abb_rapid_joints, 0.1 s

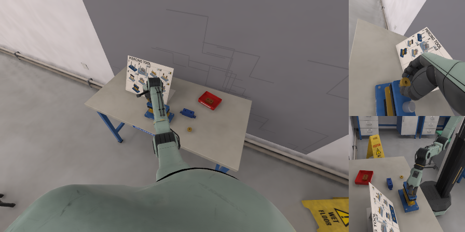R joints -41 39 64 8 -66 -13, 608 526 974, 1 1 -100, 59 81 1, 25, tips 19 34 149, 31 77 150, 7 78 150, -13 51 67. Torso joints 742. Base. Camera 94 36 1713, 51 29 -81, 49 -87 0
MoveAbsJ [-41.5,38.7,64.2,7.9,-66.1,-13.0], vmax, fine, tool0;
g_MoveTo 24.5;
Set_thumb [18.8,33.7,148.6];
Set_index [30.9,76.8,149.7];
Set_middle [7.5,77.8,150.0];
Set_ring [-13.4,50.6,67.3];
Set_torso [742.0];
Set_base [0.0,0.0,0.0];

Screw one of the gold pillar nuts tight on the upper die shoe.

MoveAbsJ [-41.5,38.4,63.7,7.9,-65.0,-13.2], vmax, fine, tool0;
g_MoveTo 9.7;
Set_thumb [20.4,52.3,143.6];
Set_index [29.5,69.1,147.5];
Set_middle [7.5,67.8,146.0];
Set_ring [-13.4,51.6,67.3];
